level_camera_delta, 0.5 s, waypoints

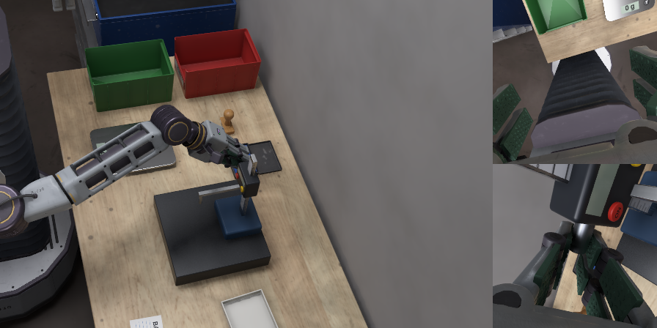R 142 1285 974, 75 64 16, -62 76 -19, 16. L -329 1104 1306, 0 100 0, 30 0 -95, 112. Camera 1518, 10 80 59, 99 -12 0

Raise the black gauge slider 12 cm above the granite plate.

R500500500500500499519 L499500500
